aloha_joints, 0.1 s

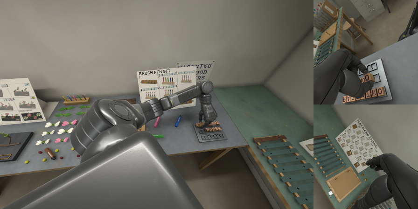R joints -7 119 22 99 109 -63 21, 444 -412 480, 0 0 -100, 100 0 0, 96, tips 15 -12 123, 21 106 124, 4 106 125, -13 107 122, -28 104 102. L joints 38 28 -24 75 75 -100 -84, 460 213 93, 0 0 -100, 25 97 0, 5, tips 15 -32 124, 16 -60 125, 7 -45 63, -10 -42 56, -22 -42 51. Torso joints 380. Base. Head 57 48. Camera 35 64 670, 36 55 -75, 83 -55 0
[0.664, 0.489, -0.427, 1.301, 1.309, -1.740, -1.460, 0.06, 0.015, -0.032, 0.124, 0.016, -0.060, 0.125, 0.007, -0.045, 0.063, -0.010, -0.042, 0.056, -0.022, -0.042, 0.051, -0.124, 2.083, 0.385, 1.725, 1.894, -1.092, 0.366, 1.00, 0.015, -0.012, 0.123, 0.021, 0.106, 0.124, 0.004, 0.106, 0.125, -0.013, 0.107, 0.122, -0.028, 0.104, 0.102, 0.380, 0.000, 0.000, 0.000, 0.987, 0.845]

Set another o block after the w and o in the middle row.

[0.764, 0.387, -0.530, 1.090, 1.271, -1.749, -1.674, 0.00, 0.019, -0.063, 0.109, 0.022, -0.029, 0.109, 0.007, -0.045, 0.063, -0.010, -0.042, 0.056, -0.022, -0.042, 0.051, -0.122, 2.083, 0.386, 1.726, 1.895, -1.092, 0.367, 1.00, 0.015, -0.012, 0.123, 0.021, 0.106, 0.124, 0.004, 0.106, 0.125, -0.013, 0.107, 0.122, -0.028, 0.104, 0.102, 0.380, 0.000, 0.000, 0.000, 0.986, 0.845]
